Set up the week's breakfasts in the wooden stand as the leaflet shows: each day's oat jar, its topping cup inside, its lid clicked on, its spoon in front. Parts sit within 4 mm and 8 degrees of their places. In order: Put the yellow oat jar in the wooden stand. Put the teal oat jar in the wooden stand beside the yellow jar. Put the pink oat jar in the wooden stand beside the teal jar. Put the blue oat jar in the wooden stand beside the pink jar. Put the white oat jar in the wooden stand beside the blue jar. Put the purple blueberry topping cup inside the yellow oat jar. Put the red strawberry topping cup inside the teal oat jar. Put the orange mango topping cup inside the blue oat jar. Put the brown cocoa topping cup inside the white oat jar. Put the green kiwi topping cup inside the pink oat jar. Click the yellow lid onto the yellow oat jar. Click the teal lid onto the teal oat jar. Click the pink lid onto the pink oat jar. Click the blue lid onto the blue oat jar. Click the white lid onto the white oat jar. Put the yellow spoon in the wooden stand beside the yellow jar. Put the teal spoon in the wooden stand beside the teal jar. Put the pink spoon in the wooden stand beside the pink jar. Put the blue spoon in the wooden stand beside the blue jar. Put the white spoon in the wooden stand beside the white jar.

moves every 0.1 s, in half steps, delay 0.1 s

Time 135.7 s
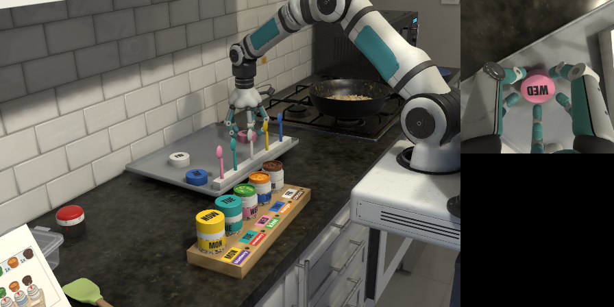C522 R508636633500600500456500410067t500459646i540487646m525534646r476533646l460487646e566528561

R502500499500498500500t500504500i496501500m498497500r503496500l503502500
Rt500504500i496501500m498497500r503496500l503502500
Rt500504500i496501500m498497500r503496500l503501500
Rt500499500i501500500m498497500r499500500l504501500
Rm498497500r500500499
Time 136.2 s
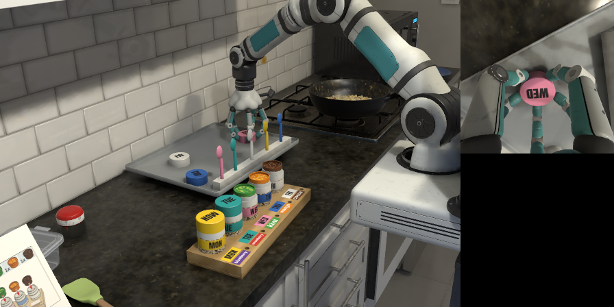C522 R508637633500600500457500410056t500464647i536488646m522530646r480528647l465489646e566529562

R502500499500498500500m501501500l504501500
R502498499t500504499i495502499m498497499r504495498l503501499
R502496499t500510497i488504496m493491496r508489496l510504496
R501492497t500514495i481506493m489485493r511484493l516505493
R497480483i481506493m489485493r511484493l516506493
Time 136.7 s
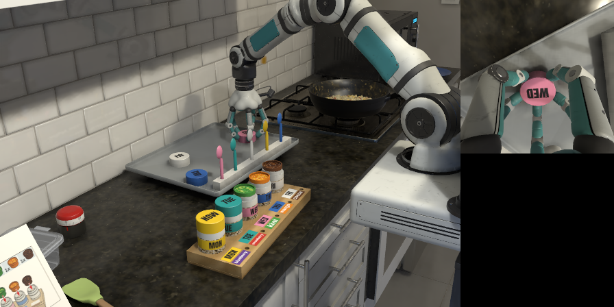C522 R508637633500600500458500409053t500464646i535489646m521529646r481527646l468489646e566529561

R491466463
R483452435
R475442412
R472438399499500498500
R474438394498500497500
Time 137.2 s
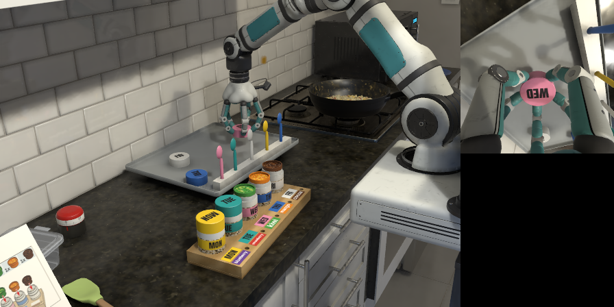C522 R503625617500600500458500409052t500465646i535489646m520528646r481526646l469490645e567520552

R477438392498498497500
R480440390
R485442386500500496500
R490446386500500496500
R496454384498498497500
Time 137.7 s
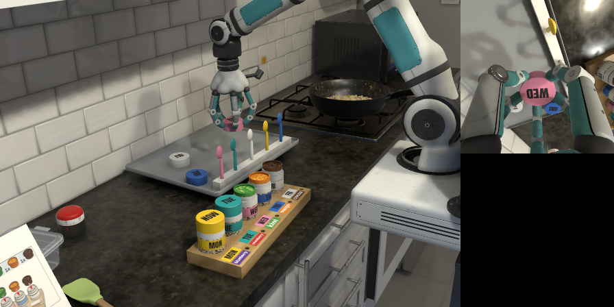C522 R497609586503600501459502409052t500465646i534489646m520528646r481526646l469490645e572508534

R501464381497498495500
R506478378499498494500
R510492376499498494500
R514506376497498495500
R515520377497500495500
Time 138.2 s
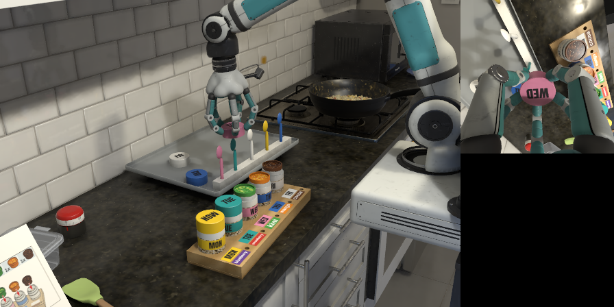C522 R498603553508600501461504408052t500465646i534489646m520528646r481526646l469490645e580501520

R514530380499500494500r512485492l515505494
R513536381
R511538387498498497500
R511536397
R508530419
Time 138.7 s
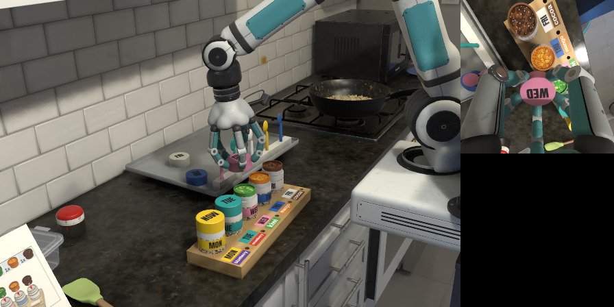C522 R501612520512599501462505408052t500465646i535489646m520528646r481526646l469489646e582500511

R507522444499500498500
R506510472
R503502493497500499500
hold
hold
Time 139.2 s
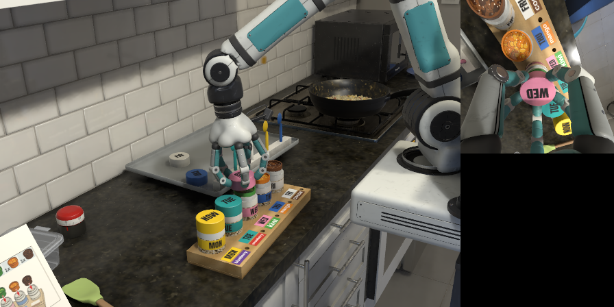C522 R502617510513599500462505408052t500465646i535489646m520528646r481526646l469489646e581501508

hold
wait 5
R506500501
R506504501
R503506501
R503508501
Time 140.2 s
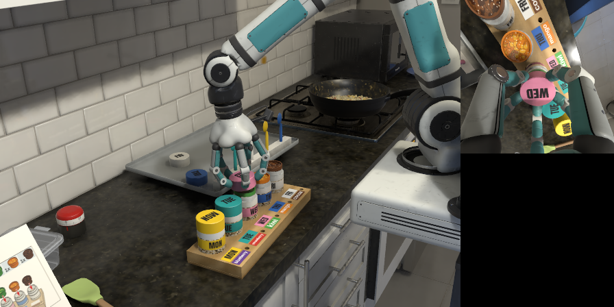C522 R502617510513599500462505408052t500465646i535489646m520528646r481526646l469489646e581501508

R503506501i483507494m491485494
R504504500
R507502500498500501500
R509502499499500503500
R507504500500500504500
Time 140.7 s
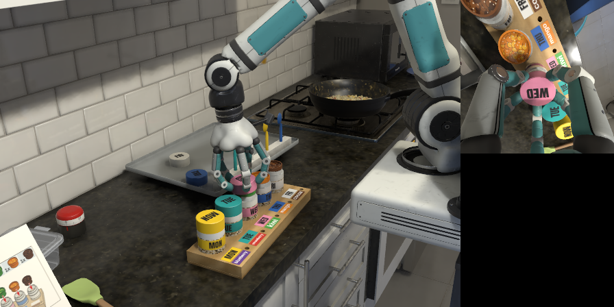C522 R503619510513599499462504408052t500465646i535489646m521528646r481526646l469490645e580501509

R504506502500500504500
R501508502500500504500
R503508501500500507500
R507508500500500507500
R507508500501500509500
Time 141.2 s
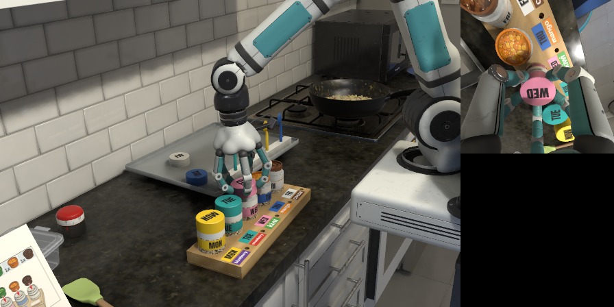C522 R503622510507600499461502408052t500465646i535489646m521528646r481526646l469490645e582500509

R507508500500500512500
R506506501499500513500
R504506502
R503508501
R502510499
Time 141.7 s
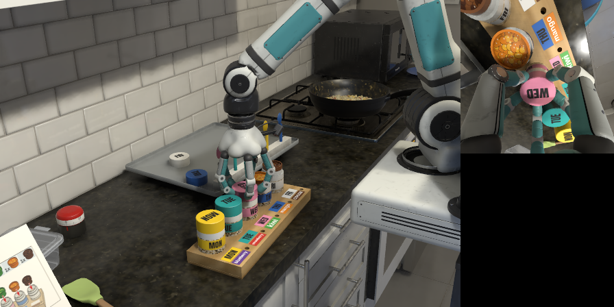C522 R504624510500600499461499408052t500465646i535489646m521528646r481526646l469490645e585499509

R503514501i482508493m490486493r511484492l514504495
R503516501
hold
R503510501i482506493m489486493r511485493l515505494
R503508501
R503508501
hold
R503508501500500500500
hold
R503504501t500506498i491503497m495493497r506492497l508503497
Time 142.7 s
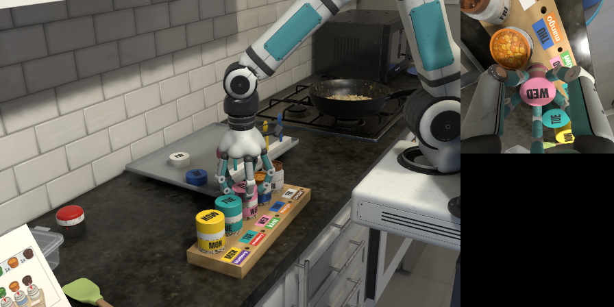C522 R504624510500600500462499408052t500465646i535488646m520528646r481526646l469489645e585499508

R503500501t500501500i499500500m500499500r501500500l501500500
R503498501t500499500i501500500m500501500r500501500l499500500
hold
Rt500499500m500501500r500500499
R503498501i501500500r499501500l499500500
R500486504t500495500i504499500m503504500r497504500l495498500
R497470507t500490500i509497500m505507500r492511500l489496500
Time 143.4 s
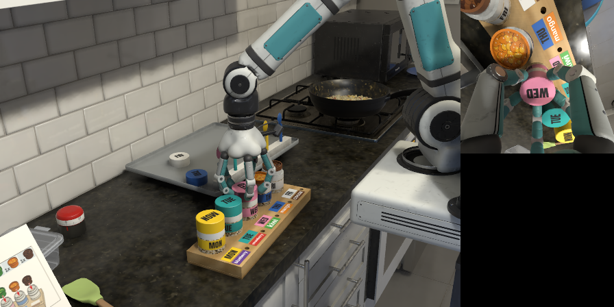C522 R504624510500600499461499408057t500462646i537488646m522530646r479528646l466489646e585499508

R486456523m505507500r493510500l489497500
R471452544501498502500i505499500m504505500
R454450566500496504500
R444450580500496504500l499500500
R440454589501496506500
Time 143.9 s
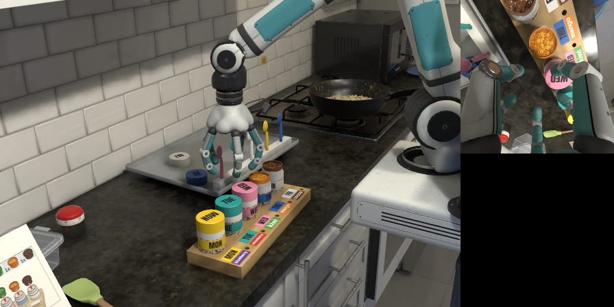C522 R495612521498600499463499407079t500452646i545485646m528538646r472538646l455485646e586499510

R441462594502494511500m500501500
R445472596501492513500
R446488598501490516500
R451514592502490518500
R465544579502490518500
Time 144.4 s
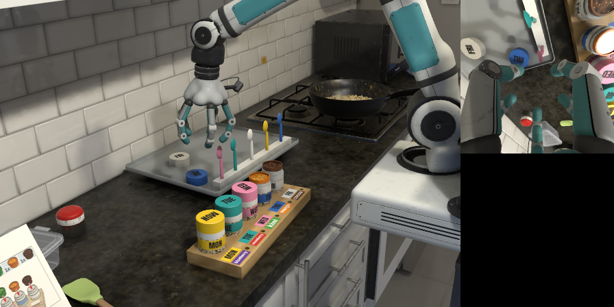C522 R478605547487599499470495405079t500452646i545486646m528538646r472539646l455485646e577502518

R477566557501490516500
R486578535502494511500
R493572516501498506500
R499552506
R503528501
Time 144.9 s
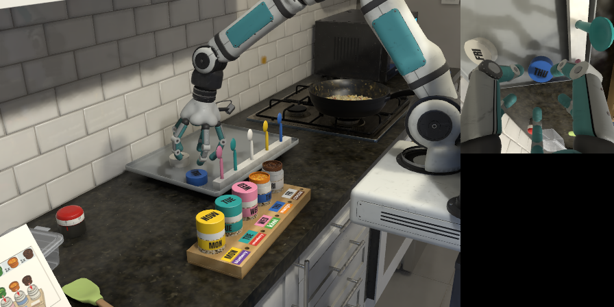C522 R472623559478598498477493403079t500452646i545486646m528538646r472539646l455485646e567508525

hold
R504500500
hold
hold
R503514501t500503500i497501500m499497500r502498500l502501500
R503530498t500504500i496501500m498496500r503497500l504501500
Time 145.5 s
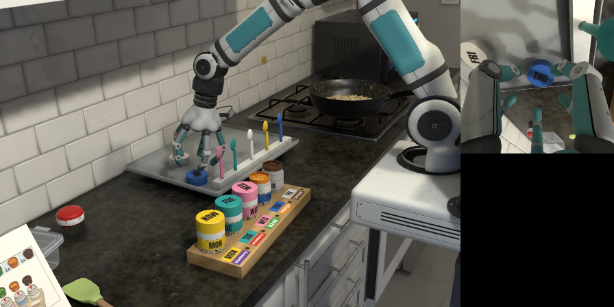C522 R473625559478597499477493403079t500452646i545486646m528538646r472539646l455485646e566509526

R503542498t500504500i496501500r503497500
R503544501t500504500i496501500m497497500r502496500l504501500
R503534501t500504500i496501500m497497500r502496500l503501500
R503520501t500504500i496501500m497497500r502497500l503501500
R503508501t500504500i496501500m498497500r502497500l503501500
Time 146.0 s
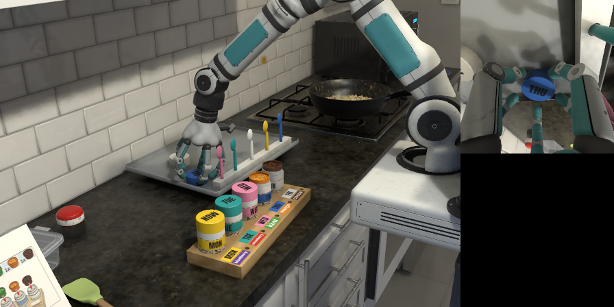C522 R473636558478598498477493403068t500458646i540487646m524534646r475534646l460487646e561512528

R503502501500498500500t500504500i496501500m498496500r502497500l503501500
Rt500504500i496502500m498496500r502497500l503501500
Rt500504500i496502500m498497500r502497500l503501500
Rt500504500i496501500m497497500r502497500l503501500
R503498501500498500500t500499500i501500500m500501500r500501500l503501501
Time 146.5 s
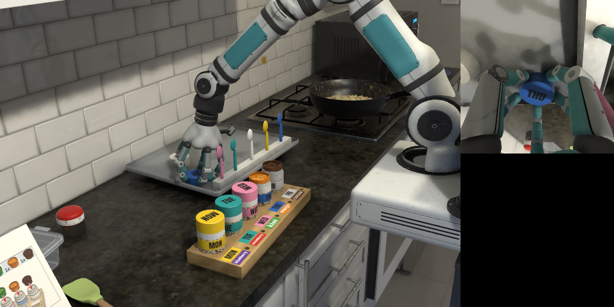C522 R473637558478598498478493403057t500464646i534489647m521529646r478530646l464488646e561513528

Rt500502500i496501499m498497499r503497499l503501500
Rt500508497i489504496m494490496r507491496l509503497
Rt500513495i482506493m489485493r511485493l516505493
R503498501498498501500t500513495i482506492m489485493r511485493l517506493
R503496501l516505494
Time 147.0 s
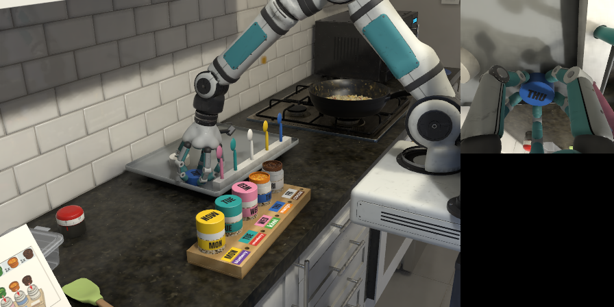C522 R473637558478598498479493403054t500466646i533490646m521528646r479529646l466489646e561513528

R503490501l515505494
R503470501
R504446500
R508416495
R515394486502500499500
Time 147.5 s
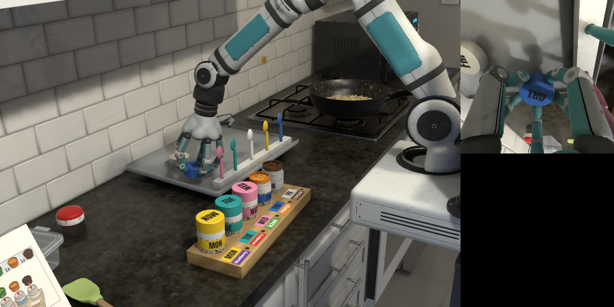C522 R473629558478597497479493402054t500466646i533490646m520528646r479529646l466489646e564511527

R529386475500500496500
R544396461499498494500
R563428446497498492500
R578462432498498489500
R588498426497498488500
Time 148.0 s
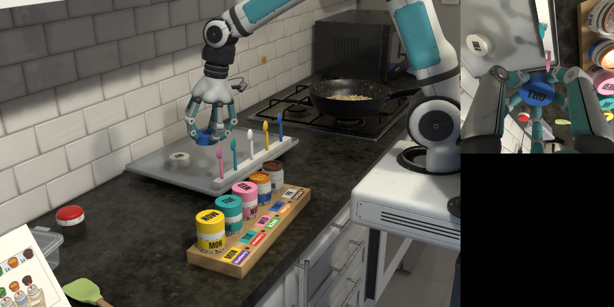C522 R484604547482598497480493402054t500466646i533490646m520528646r479529646l466489646e581501518

R591526427495498489500
R590546432497498492500
R584552442499498494500
R568544457
R547532473
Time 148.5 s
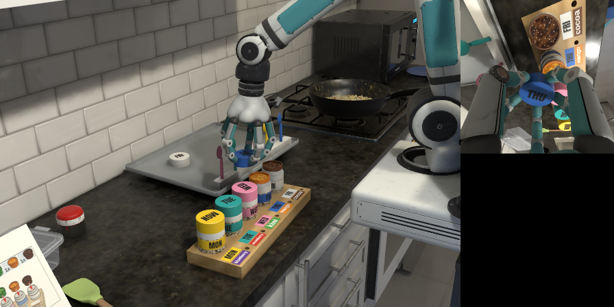C522 R509614528489599495481493402054t500466646i533490646m520528646r479529646l466489646e598497511

R526518489
hold
R503498501499500498500
hold
hold
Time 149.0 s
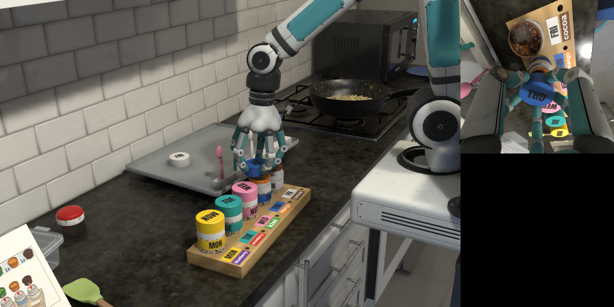C522 R512617526490599495481493402054t500466646i533490646m520528646r479529646l466489646e600497510

hold
R503500501500500496500
R504502500500500493500
R504506500m488486493r511487494l515505495
R504508500
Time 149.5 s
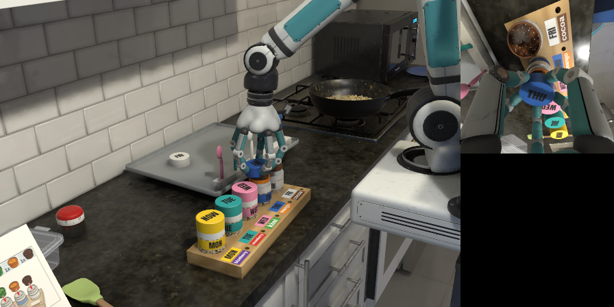C522 R512618526494600495481494402054t500466646i533490646m520528646r479529646l466489646e598497510

R506508501
R504506502
R506504501
R506502499
R506504499501500502500
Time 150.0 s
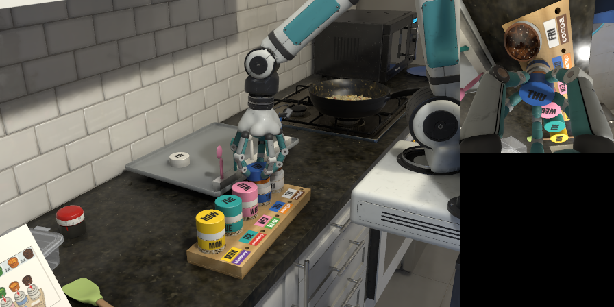C522 R513619526494600495481494402054t500466646i533490646m520528646r479529646l466489646e597497511

R506506501500500504500
R504508502500500504500
R501508502501500506500
R503508501501500506500
R506508499501500506500
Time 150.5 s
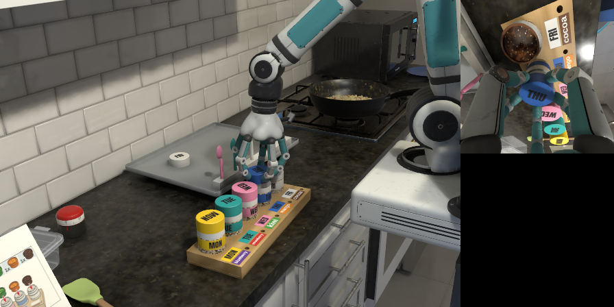C522 R513622526490599496481494402054t500466646i533490646m520528646r479529646l466489646e598497510

R507510500502500511500
R506510501502500515500
R506508501i483505493m489485493r512487494
R503508501
R502510499
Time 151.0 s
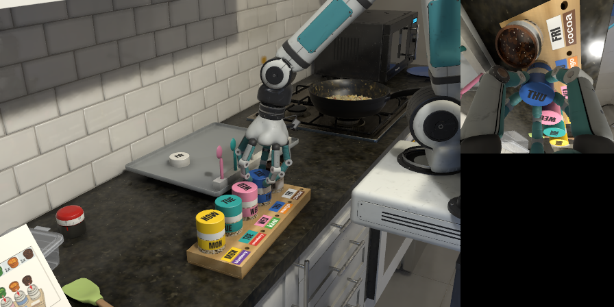C522 R514624526481598497481494402054t500466646i533490646m520528646r479529646l466489646e601496510

R503512501
R503516501500500500500
R502516499
R502512499t500511496m490485493r511486494l515505494
R500508500
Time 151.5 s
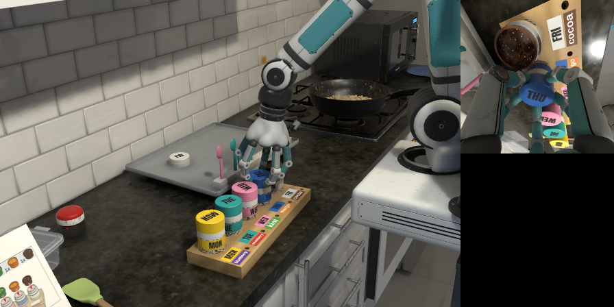C522 R514625526481598498481494402054t500466646i532490646m520528646r479529646l466489646e600496510

hold
hold
R502502499t500506498i490503497m494492497r506492497l509503497
R502498499t500501500i499500500m499499500r501499500l501500500
Rt500499500i501500500m500501500r500501500l499500500
R501500502m500501500r500501500
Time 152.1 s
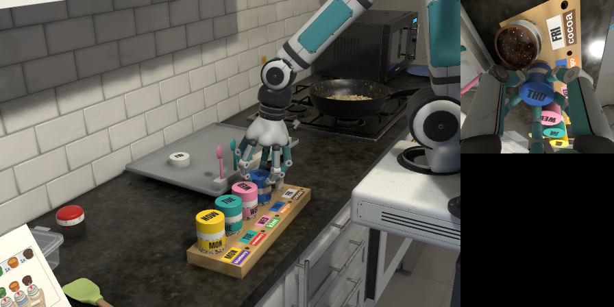C522 R514624526481598498481494402056t500465646i534489646m521529646r478529646l465488646e601496510

Rm500501500r500501500
R501494502t500499500i500500499m500501500r499501500l499500500
R499478503t500496500i504499500m502503500r497503500l496499500
R493462507500502500500t500490500i509497500m506508500r495507500l491497500
R469454522499502498500t500490500i512496500m506508500r495508500l491497500
R445452540i509497500r497505500
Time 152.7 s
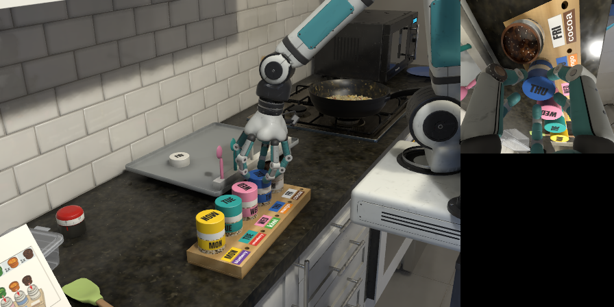C522 R513620526481598498481494402066t500459646i538488646m523533646r475533646l461487646e603496509

R427454557500502496500i503499500
R420456569501504494500
R418464577501504494500
R422474582501504494500
R426488589501504494500
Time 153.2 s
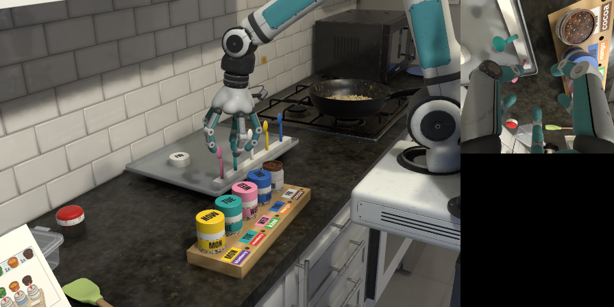C522 R493608542486599498478495403079t500453646i546485646m528539646r472538646l455485646e588499515

R429504590501504494500
R431524590503504493500
R436540590503506493500
R440550585500506493500
R445556582500504493500
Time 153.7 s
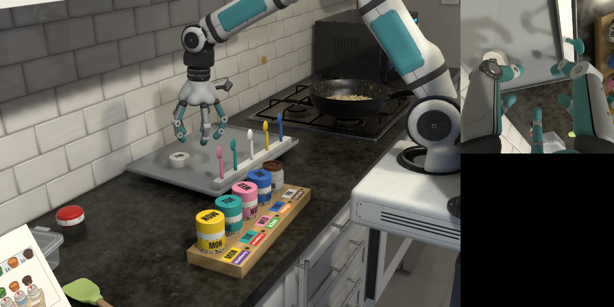C522 R473612567493600499474497404079t500453646i545485646m528539646r472538646l455485646e564511528

R448558580503504493500
R452552575502504496500
R462540559501502497500
R477526543502502499500
R490510522
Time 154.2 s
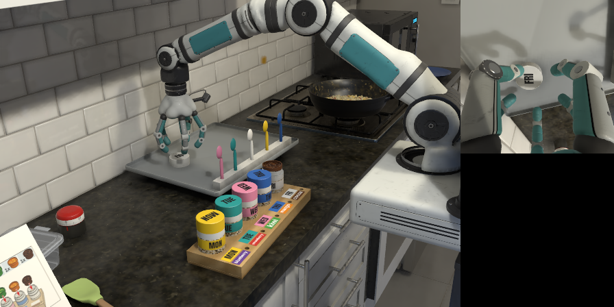C522 R459627587500600499470499404079t500453646i545485646m528539646r472538646l455485646e545533542

hold
hold
hold
R502512499t500501500i499500500m500499500r501499500l501500500
R502526499t500504500i496501500m498496500r502496500l504501500
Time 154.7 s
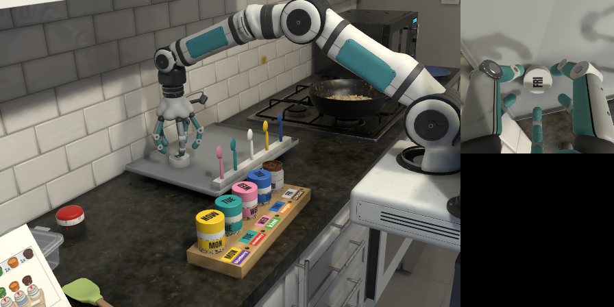C522 R458628590500600500470500405079t500453646i545485646m528539646r472538646l455485646e544536544

R502534499
R503536501t500504500i496501500m497496500r503496500l504502500
R504530500t500504500i496501500m497496500r503497500l504502500
R503518501t500504500i496502500r503497500
R503506501t500504500i496502500m497496500r503497500l504501500
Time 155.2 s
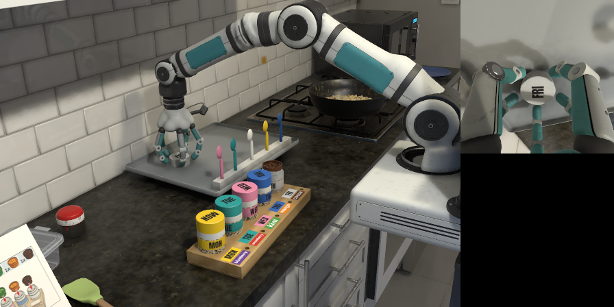C522 R458637590500600500470500405068t500458646i541486646m525534646r476533646l459487646e542539544

Rt500504500i496502500r502497500l504501500
R504498500500502500500t500504500i496501500m497496500r502497500
Rt500504500i496501500m497497500r502497500l504501500
Rt500504500i496501500m497496500r502497500
Rt500499500i499500500m501500500r502497500l503501500
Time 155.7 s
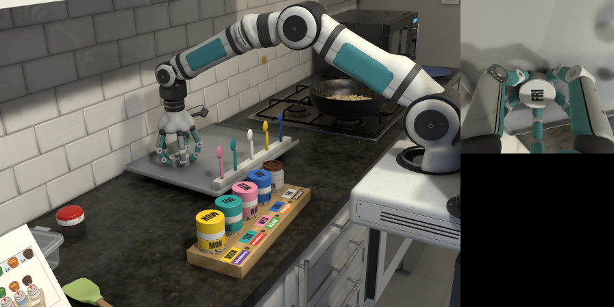C522 R458638590500600500469500405057t500464646i535489646m521529647r479529646l464488646e542539544

R503498501500502500500i501500500r499501500l504501501
Rt500503499i496501499m497496498r502497499l502501499
R503496501t500509497i488504496m492490496r506491496l509503496
R504492500t500514495i482506493m488484493r511485493l515505493
R514476491t500514495i482506493m488484493r511485493l517506493
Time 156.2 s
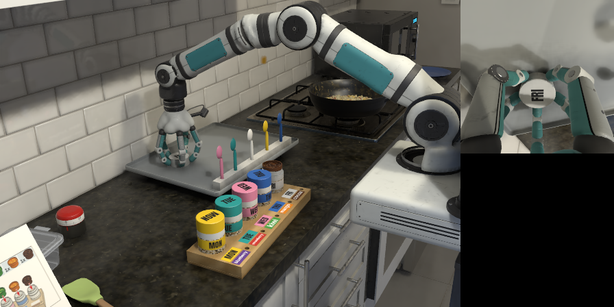C522 R458638590500600500468500405055t500464646i534489646m521529646r479528646l467489646e542539544

R528458480
R547436466
R566424454499502498500
R578418447498504497500m489484492r512486493
R581418445498506497500
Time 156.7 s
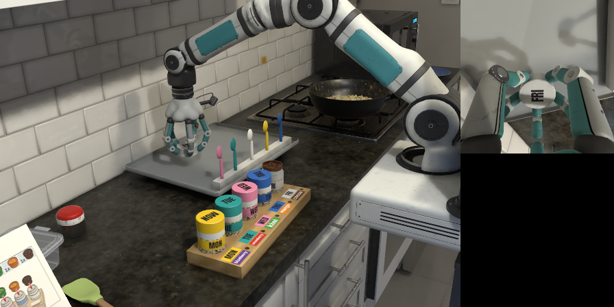C522 R467625583500600500467500405053t500466646i533490646m520528646r479527646l467489646e551525538

R585420444499506494500
R590428441497508492500
R594444436496510490500
R600462433496512490500
R600492430496512490500
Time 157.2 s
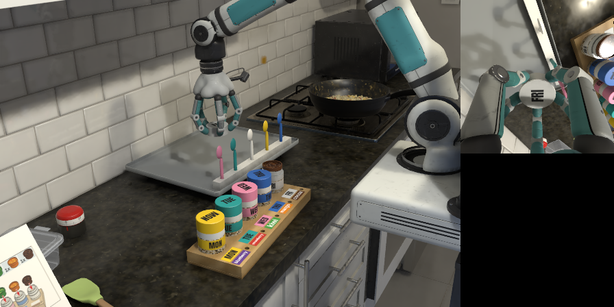C522 R490606566505600499461501408053t500466646i533489646m520528646r480528646l467489646e573506526

R600520430496512490500
R592542433496508490500
R581554437496506493500
R560550453498504497500
R542536469
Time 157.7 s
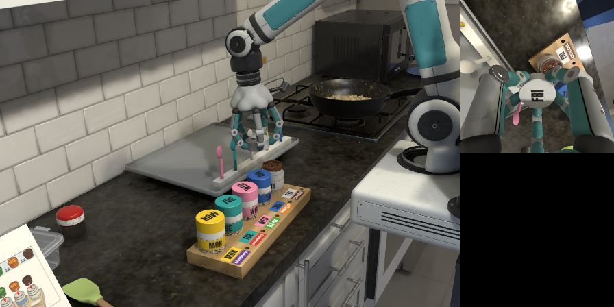C522 R516613547511599496453501412053t500466646i533489646m520528646r480528646l467489646e590499516

R523518483499500498500
hold
hold
hold
R504500502
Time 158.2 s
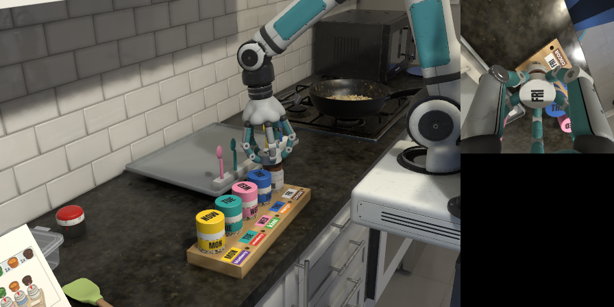C522 R521618543512599495452502412053t500466646i533489646m520528646r480528646l467490646e592498515

hold
R506502501
R506506501m488484492l515505494
R503508501
R503506501
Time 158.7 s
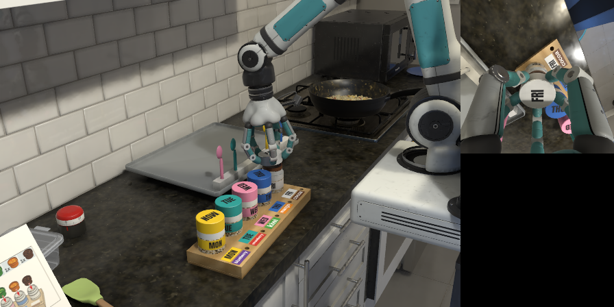C522 R521619543512599495452502412053t500466646i533489646m520528646r480528646l467489646e591498515

R504504500
R507502500
R507504500
R506506499500500504500
R504506500
